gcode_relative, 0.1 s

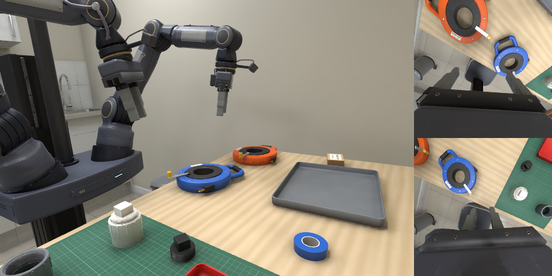R 436 -63 220, 17 12 -98, 35 -94 -5, 30. L 509 238 192, -12 -9 -99, 35 -93 4, 110. Camera 853 -467 277, -49 85 -22, 87 49 -6

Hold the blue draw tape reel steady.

T1 G91 G1 X1.6 Y8.9 Z-11.1 A1.2 B-1.7 C3.3 S29.7
T2 G91 G1 X9.2 Y-7.6 Z-12.0 A-0.6 B1.2 C3.7 S110.0
